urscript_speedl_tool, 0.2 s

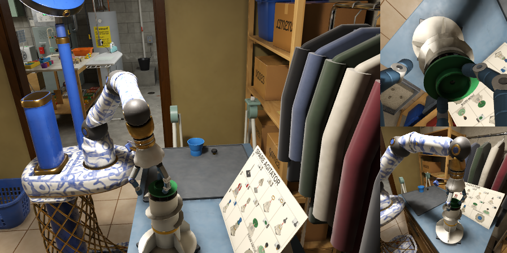R -124 535 799, 13 99 7, 93 -15 32, 71, tips 0 -57 147, 35 18 148, -31 16 148. Base. Camera 803, -2 39 92, 100 4 0

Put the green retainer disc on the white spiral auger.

speedl(in_tool([0.000, 0.002, -0.014, 0.00, 0.00, 0.00]), a=5)
rq_move(85)
set_thumb([0.000, -0.011, 0.000])
set_index([0.069, 0.043, -0.006])
set_middle([-0.087, 0.054, -0.008])
set_base([0.000, 0.000, 0.00])
